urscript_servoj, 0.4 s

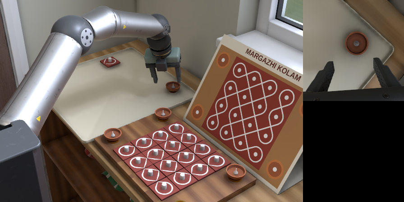R joints 59 55 -14 59 13 51 -28, 339 -678 77, 9 -27 -96, -71 -70 13, 69. Torso joints 459. Camera -678 102 851, 68 -48 -56, -58 -82 0
servoj([1.0322, 0.9657, -0.2426, 1.0221, 0.2198, 0.8871, -0.4815])
rq_move(95)
set_torso([0.459])

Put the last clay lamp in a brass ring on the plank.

servoj([1.0888, 1.1791, -0.2602, 0.6232, 0.3011, 1.0966, -0.2175])
